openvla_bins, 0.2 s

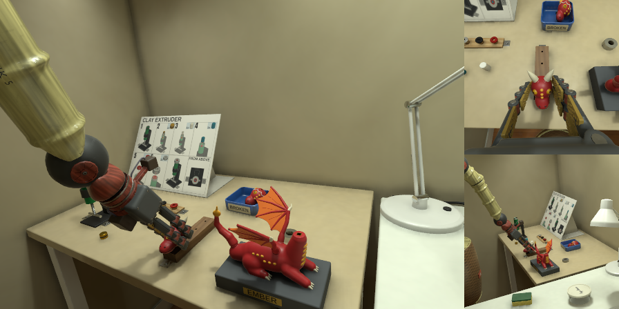R -133 181 581, 35 62 70, 88 3 -47, 49. Camera 371, -11 -96 -27

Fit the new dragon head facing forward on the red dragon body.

129 105 119 122 120 128 77
